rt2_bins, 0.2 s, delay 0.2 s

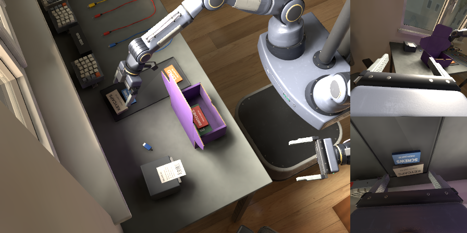R 755 -238 63, 49 5 -87, -1 100 5, 110. L 354 328 164, 93 -35 -7, -34 -93 14, 110. Base. Camera 855 556 1431, -16 -40 -90, -89 45 -4

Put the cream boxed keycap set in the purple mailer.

0 130 128 127 127 126 129 0 128 128 128 128 128 128 0 128 128 128
